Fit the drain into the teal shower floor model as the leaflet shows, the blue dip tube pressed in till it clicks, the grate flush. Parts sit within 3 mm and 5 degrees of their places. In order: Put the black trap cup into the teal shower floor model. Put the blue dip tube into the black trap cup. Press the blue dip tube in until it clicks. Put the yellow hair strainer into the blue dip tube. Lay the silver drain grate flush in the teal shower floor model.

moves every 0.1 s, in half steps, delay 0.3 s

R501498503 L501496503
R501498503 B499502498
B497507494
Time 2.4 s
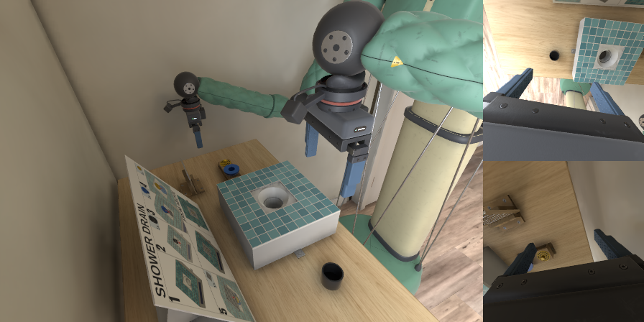C535 R446625464500600500473500596110e557615506 L531573338500600500473500596110e637535272

B493514488
B489521481
B486528475
L506496500 B484534470
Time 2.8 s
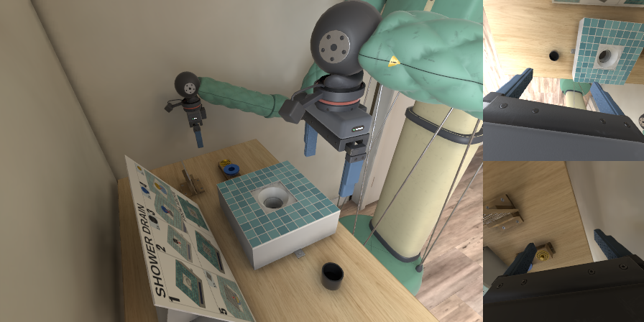C535 R447626465500600500474500597110e558615506 L530573338500600500474500597110e637535271

B482540465
B479544461
B478548458
B477550456
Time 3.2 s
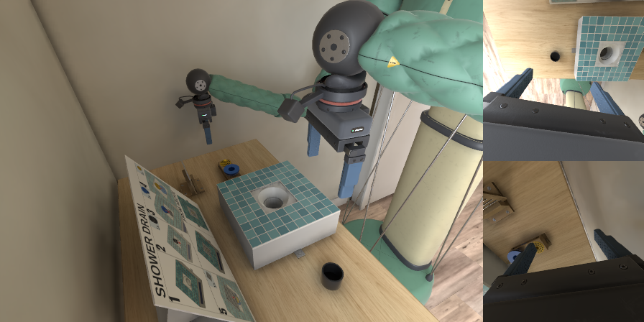C535 R459625471500600500483500599110e573615502 L531573337500600500483500599110e630535261

B476552453
B476552453
B477552455
B477551456
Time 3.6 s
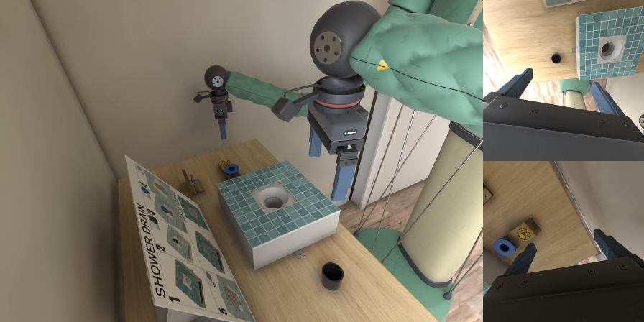C535 R473625478500600500494500600110e588615497 L529573336500600500494500600110e621535251

B478548458
B480543462
B481539465
B484532471
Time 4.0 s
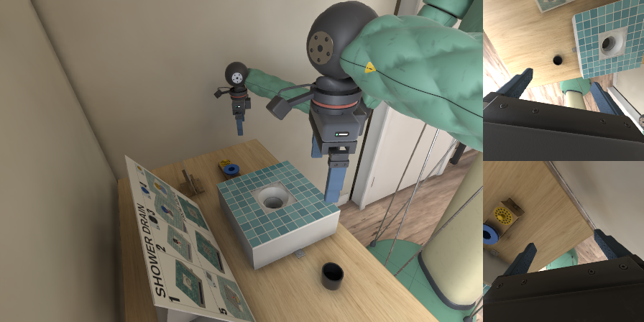C535 R493625483500600500509500600110e611615484 L528573335500600500509500600110e604535237

B487527476
B491520483
B494513489
hold
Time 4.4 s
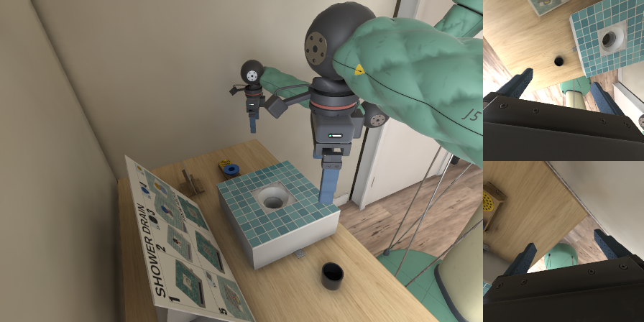C535 R505625485500600500517500599110e622615478 L528573335500600500517500599110e596535232

hold
hold
hold
hold
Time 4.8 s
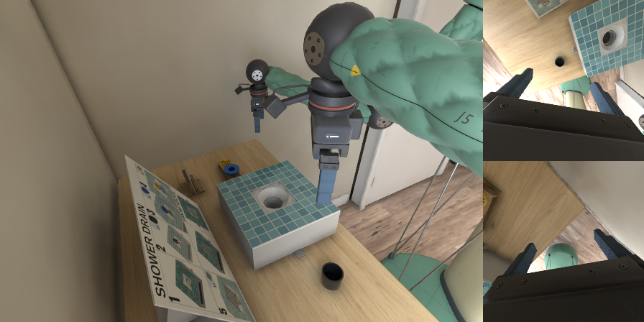C535 R508625486500600500519500598110e626615474 L527573335500600500520500598110e592535229

hold
hold
hold
hold
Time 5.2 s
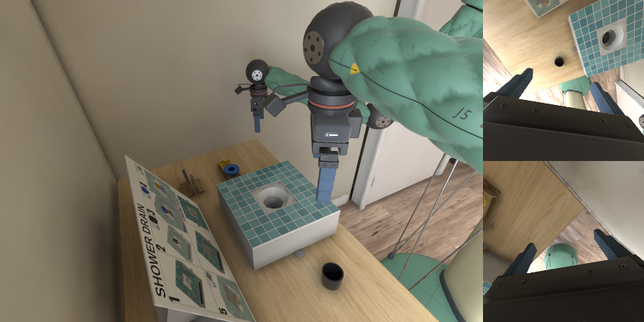C535 R508625486500600500520500598110e626615474 L527573335500600500520500598110e593535229

hold
L510526501500504500460
L518558498500510500460
L525588494500514500460
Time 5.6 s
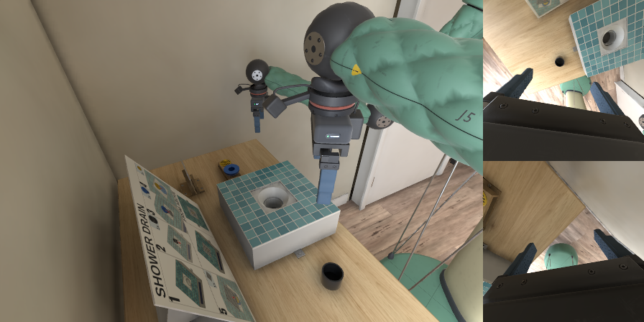C535 R508625486500600500519500598110e626615474 L527573335500600500520500598110e593535229

L528602493499518502500
L528608493499518502460
L527610495500518500460
L527610495500518500460
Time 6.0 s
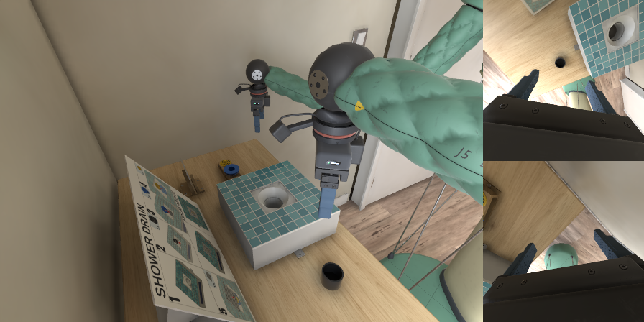C535 R508625486500600500519500598110e626615474 L531590334500600500529500596070e598538227

L527608495499518502478
L528610493499518502500
L527604495500518500500e508528507
L523586495500514500500
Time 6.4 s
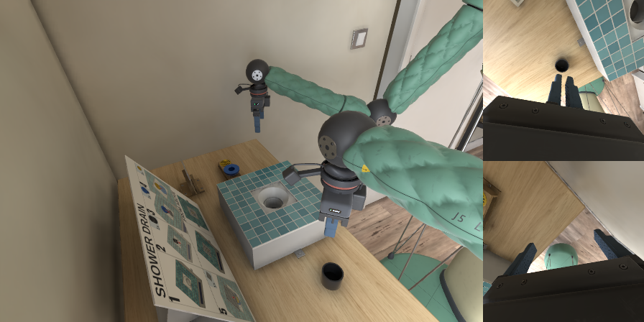C535 R508625486500600500519500598110e626615474 L536614332500600500541500591005e603544226

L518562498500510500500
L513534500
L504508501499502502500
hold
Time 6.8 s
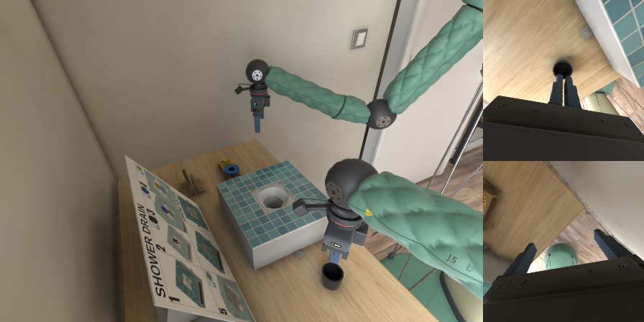C535 R508625486500600500519500598110e626615474 L541632331500600500550500587005e604548226

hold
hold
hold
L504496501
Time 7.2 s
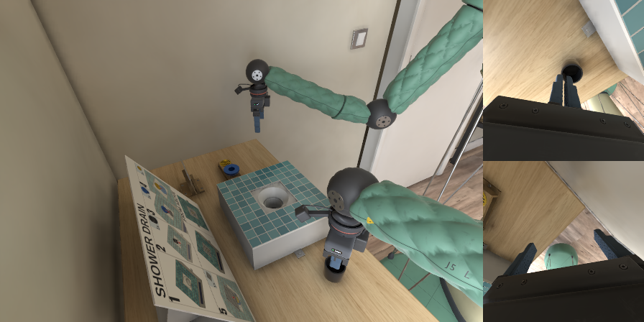C535 R508625486500600500519500598110e626615474 L541635331500600500551500586005e605549227

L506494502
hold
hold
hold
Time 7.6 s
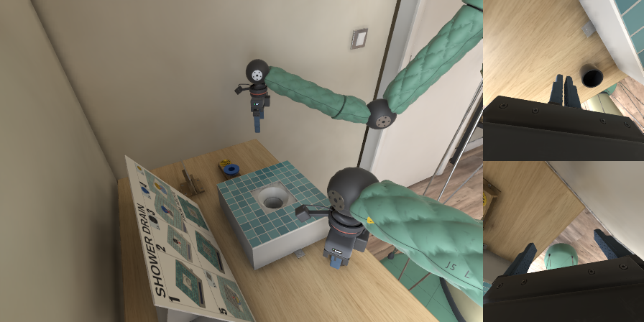C535 R508625486500600500519500598110e626615474 L541634331500600500551500586005e605549227

L510498518500510500500
L521498537500520500500
L532498554500530500500
L537498559500534500500
L533498552500530500500
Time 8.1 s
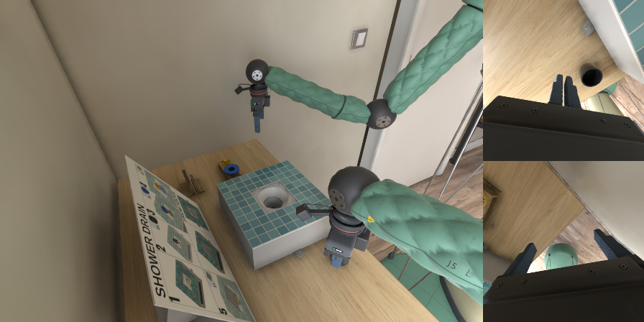C535 R508625486500600500519500598110e626615474 L542634332500600500554500584005e605550227

L525498538500522500500
L514498522500512500500
hold
hold
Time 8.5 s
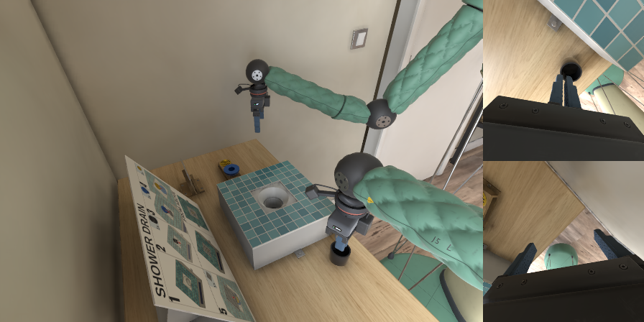C535 R508625486500600500519500598110e626615474 L548635343500600500571500571005e602555232

hold
L504516499500502500500
L504534499
L504542501
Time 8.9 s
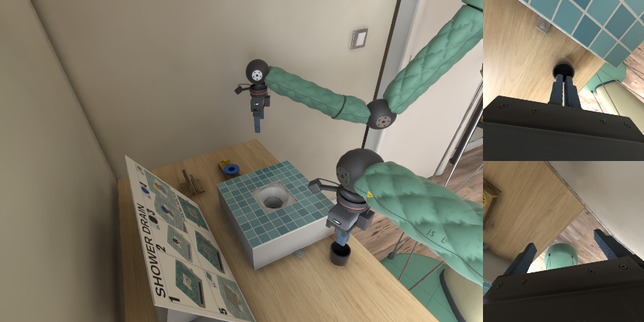C535 R508625486500600500519500598110e626615474 L550635346500600500574500567005e601556233

L502538501
L502536501
L504532501502500501520
L503520503
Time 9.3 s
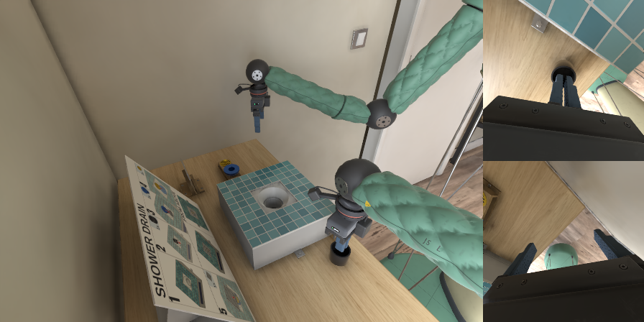C535 R508625486500600500519500598110e626615474 L550642346500600500575500566005e601558234

L502508501
hold
hold
R502498501
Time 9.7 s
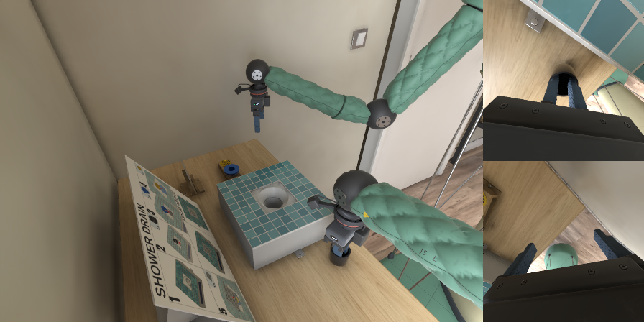C535 R508625486500600500519500598110e626615474 L550647346500600501575499566020e602561235

hold
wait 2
L501472503
L498440506
L488410517e473476503
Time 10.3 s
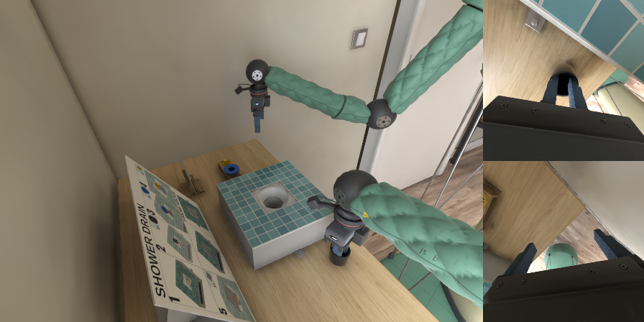C535 R508625486500600500519500598110e626615474 L550647345500600501575499566020e602561235

L478396526e462476512
L472392531
L469390534
L463400540
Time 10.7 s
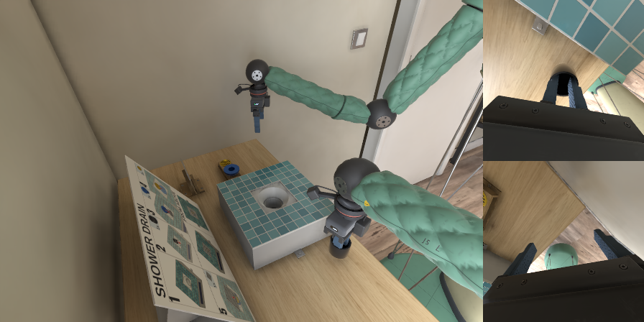C535 R508625486500600500520500598110e626615474 L549637347500600501575499566020e600558234

L454408547
L444426559
L434442568
L427466576
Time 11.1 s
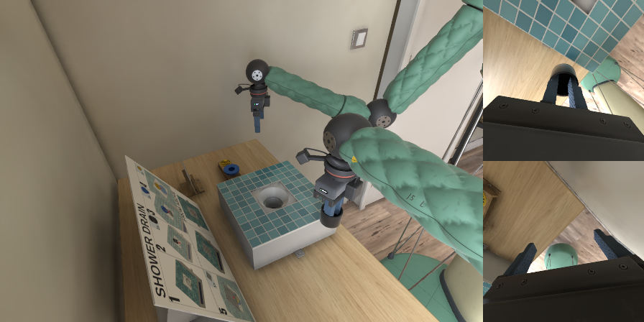C535 R508625486500600500520500598110e626615474 L540614355500600501575499566020e589554240

L424488577
L427516576
L434540568e451526585
L452570551
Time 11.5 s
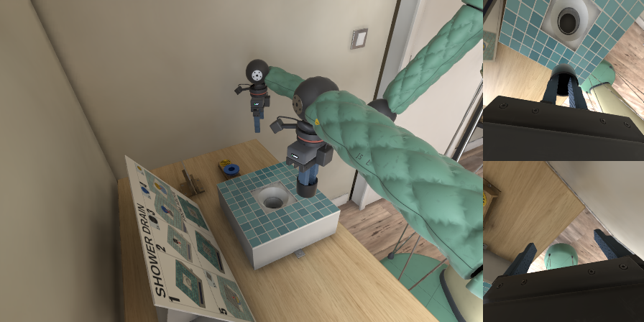C535 R508625486500600500519500598110e626615474 L528604367500600501575499566020e579557251

L470588532
L489588513
L497564503
L504536501
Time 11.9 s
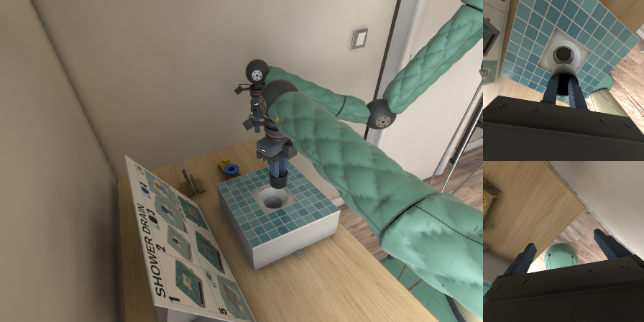C535 R508625486500600500519500598110e626615474 L513615381501600501575499566020e570564269

hold
hold
hold
L499516502498498499500
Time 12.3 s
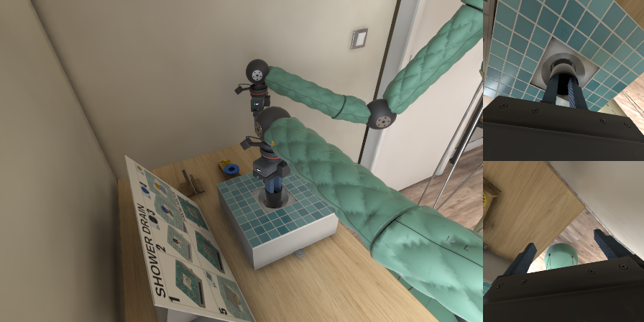C535 R508625486500600500519500598110e626615474 L512626382500600501575499566020e571568270

L498532499
L500536500
L500526500499500502500
L502512501
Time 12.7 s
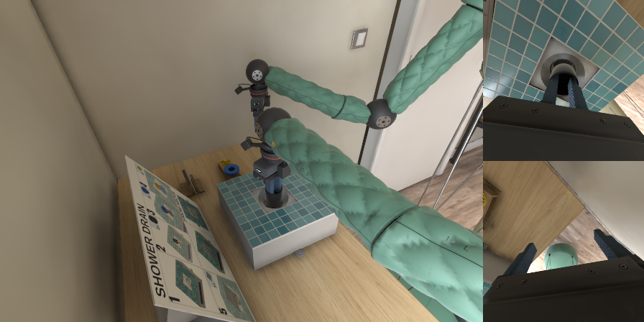C535 R508625486500600500520500598110e626615474 L512628382500600500575500567020e571568271

hold
hold
hold
L502498501
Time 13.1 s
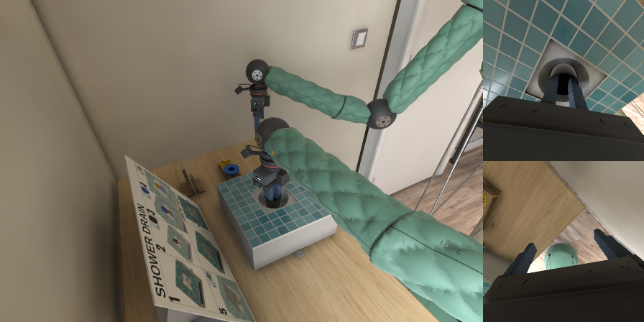C535 R508625486500600500519500598110e626615474 L511633382500600500574500567020e572570272

L502494501
L502498501
L504502501
L504504501
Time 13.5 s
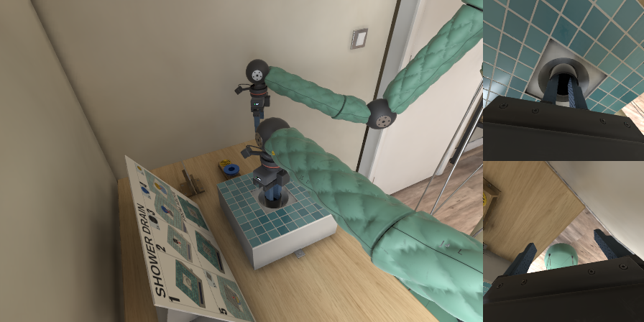C535 R508626486500600500519500598110e626615474 L511633382500600500574500567020e572570272

hold
hold
hold
L504498501
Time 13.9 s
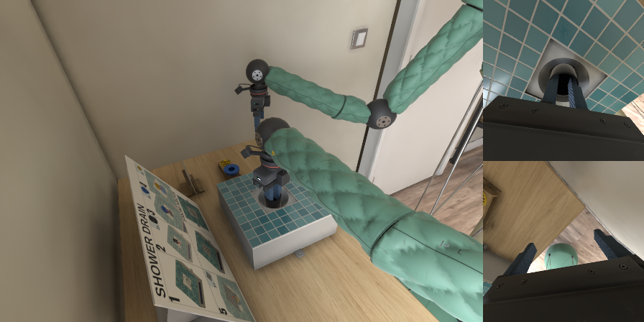C535 R508625486500600500519500598110e626615474 L511633382500600500574500567020e572570272

L504494501
L504498501
L504502501
L504504501
hold
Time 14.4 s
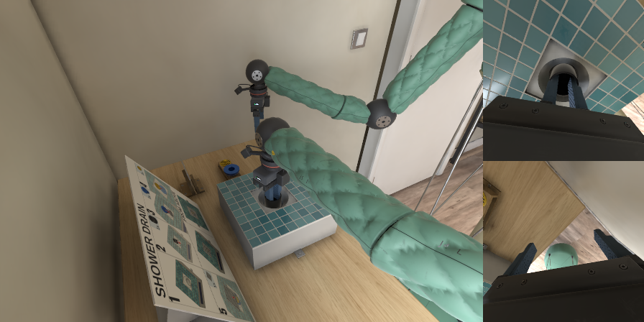C535 R508626486500600500519500598110e626615474 L511633382500600500574500567020e572570272

hold
hold
L504498501
L504494501
L504498501
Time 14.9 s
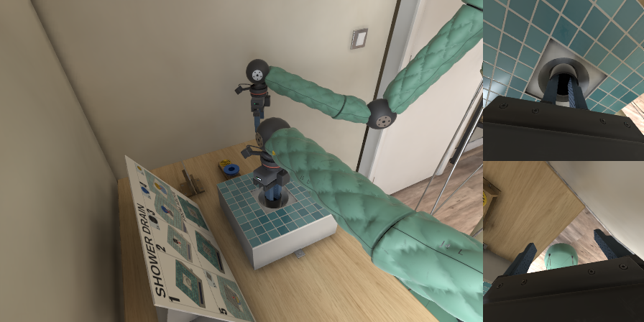C535 R508625486500600500519500598110e626615474 L511633382499600500574500567020e572570272

L504502501
L504504501
hold
hold
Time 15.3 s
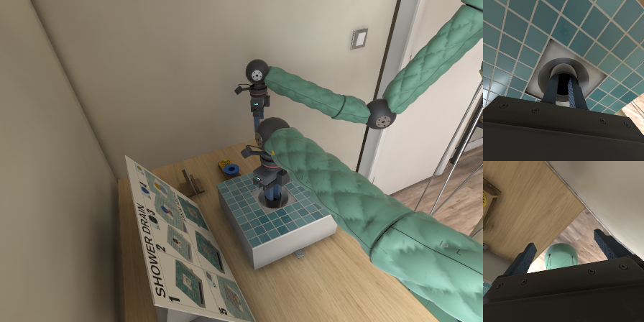C535 R508625486500600500519500598110e626615474 L511633382500600500574500567020e572570272

hold
L504498501
L502494501
L502498501
L504502501
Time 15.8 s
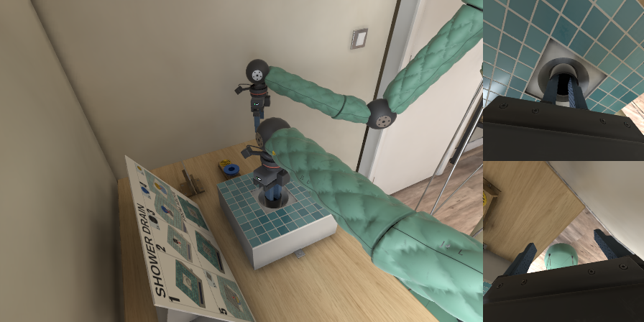C535 R508625486500600500519500598110e626615474 L511633382499600500574500567020e572570272

L504504501
hold
hold
hold
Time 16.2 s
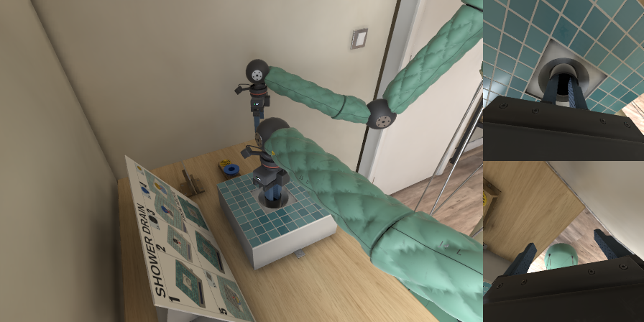C535 R508625486500600500519500598110e626615474 L511633382500600500574500567020e572570272

L504498501
L504494501
L504490501499500497500
L502488501498500495500
Le485494514
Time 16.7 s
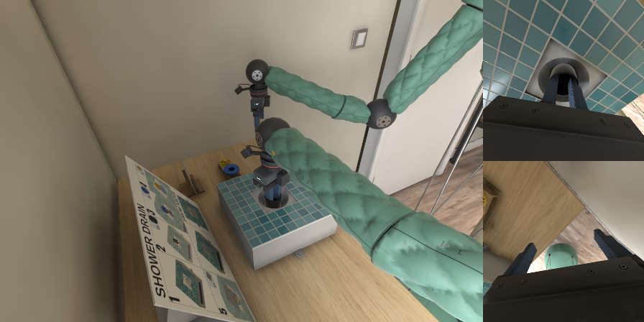C535 R508625486500600500519500598110e626615474 L511633382500600500574500567020e572570272

hold
hold
hold
L504500501
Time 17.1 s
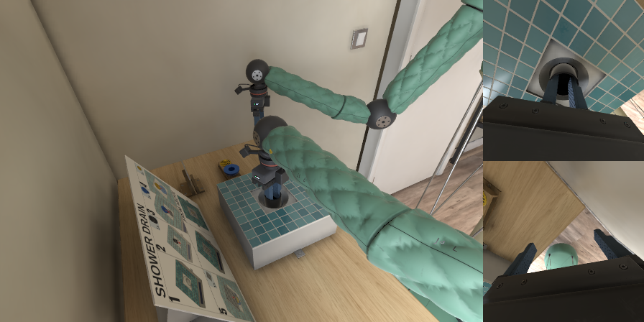C535 R508625486500600500519500598110e626616474 L511632382502600499574499567020e571569272

L504504501
L504508501
L503510503
hold
hold
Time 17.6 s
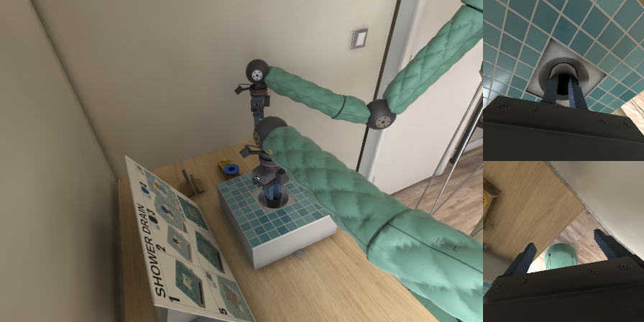C535 R508625486500600500519500598110e626616474 L512633382502600499574499567020e571570272

L502496501
hold
L502500501
L504516501
L504532501
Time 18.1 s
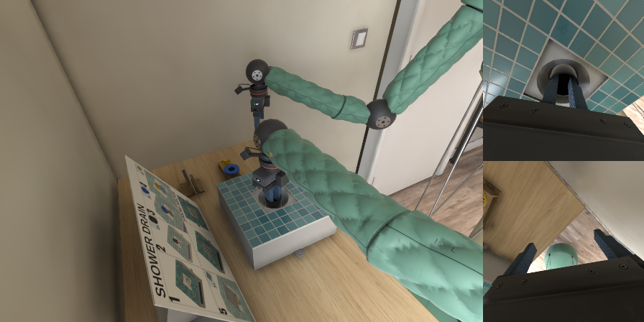C535 R508625486500600500519500598110e626616474 L512634382502600499574499567020e571570272

L504540501
L502536501
L503522503
hold
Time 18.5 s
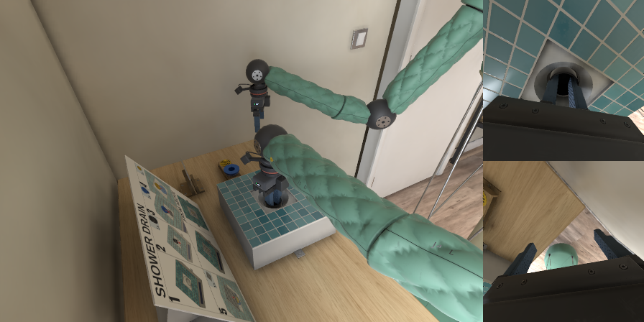C535 R508625486500600500519500598110e626616474 L512640382502600499574499567020e572572273

L504504501500500500492
hold
hold
L501498503
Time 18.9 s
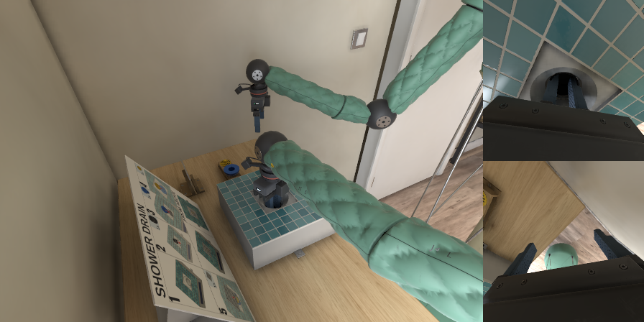C535 R508625486500600500519500598110e626615474 L512643382501600499574500567020e573573274

hold
hold
hold
hold
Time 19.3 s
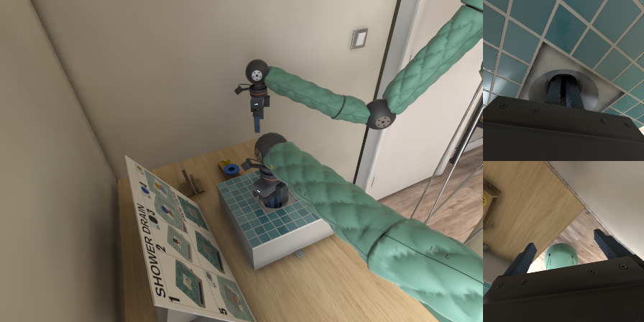C535 R508626486500600500519500598110e626616474 L512644382502600499574499567012e573574274

hold
L502466501
L501434503
L501404503
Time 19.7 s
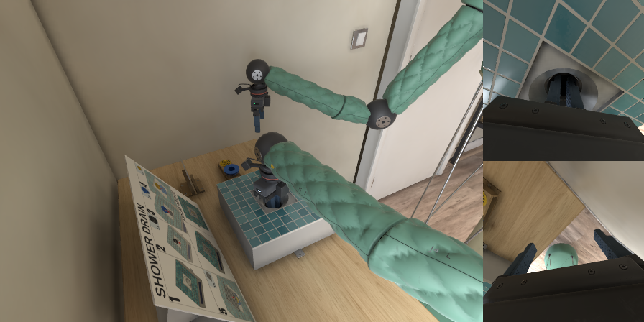C535 R508625486500600500519500598110e626616474 L512643382502600499574499567012e573573274

L500392506498502499500
L491390520500506500500e462462518
L478398539500510500540
L464420561500514500540
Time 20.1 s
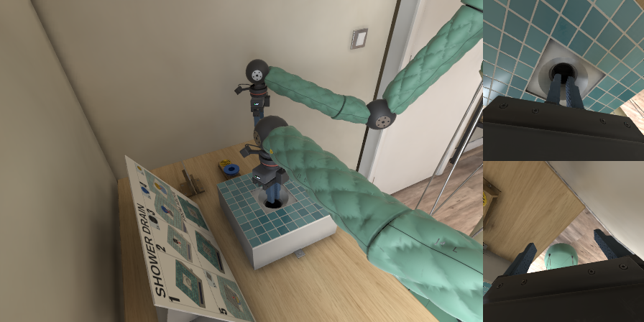C535 R508625486500600500519500598110e626616474 L512629382502600499574499567012e571570272

L452444583500518500540
L444472595500524500540
L441494596499524502523
L444514595501526503500
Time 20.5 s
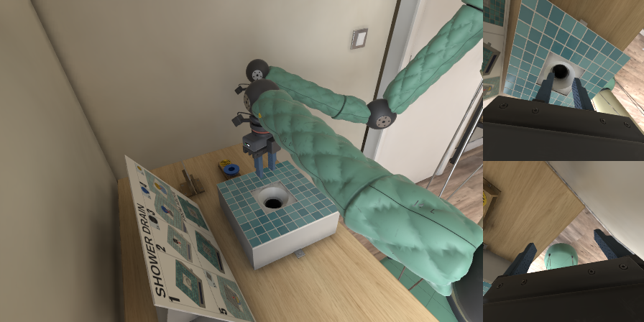C535 R508625486500600500520500598110e626615474 L504610394502600499581499559053e560562282

L445528591501526503500
L451550585501526503500
L453566579501528503500
L461580565501526503500
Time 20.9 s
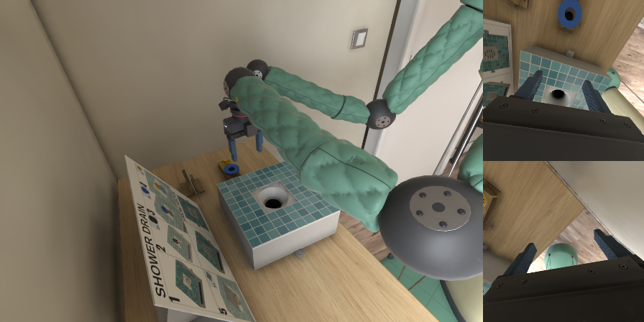C535 R508626486500600500519500598110e626615474 L493611411501600499589499545076e553561298

L466586556501524503500e492512588
L474576544501520503500
L483554530501514503500
L493530514501508503500
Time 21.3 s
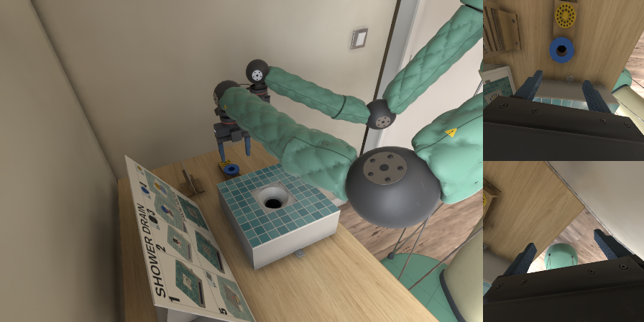C535 R508625486500600500519500598110e626616474 L483625427501600499596499528076e549563317

hold
L501498496
hold
hold
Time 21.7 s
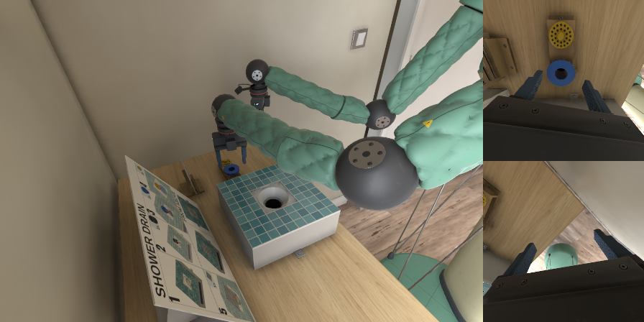C535 R508625486500600500519500598110e626616474 L480636433500600500598500519076e549565327

hold
L501498498
hold
hold
hold
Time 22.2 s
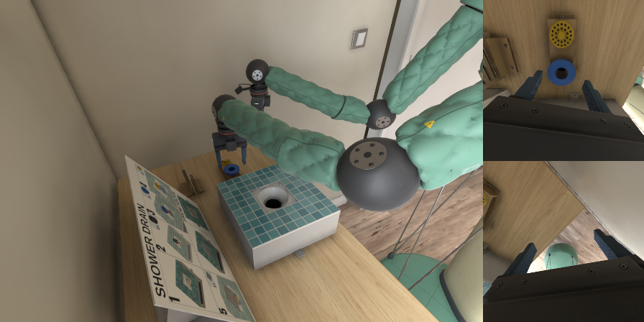C535 R508625486500600500520500598110e626616474 L480636432500600500598500519076e549565327

L498508499
L495520502
L497524503
L499520502
L502510501
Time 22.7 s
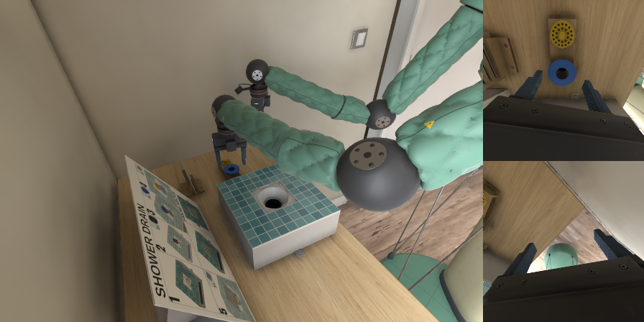C535 R508625486500600500519500598110e626616474 L479636432500600500598500519076e549565327

hold
hold
L503496499500500500476
hold
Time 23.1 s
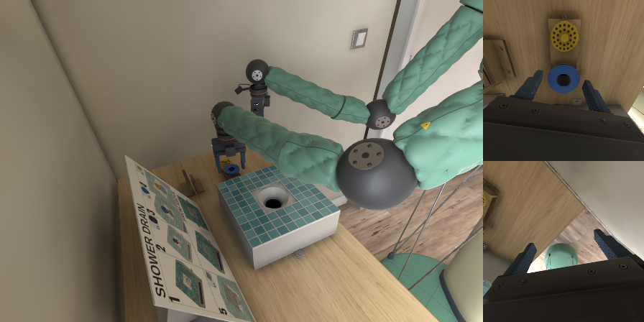C535 R508625486500600500519500598110e626616474 L479641433500600500598500519076e550567329

hold
hold
hold
L502496501500500500495
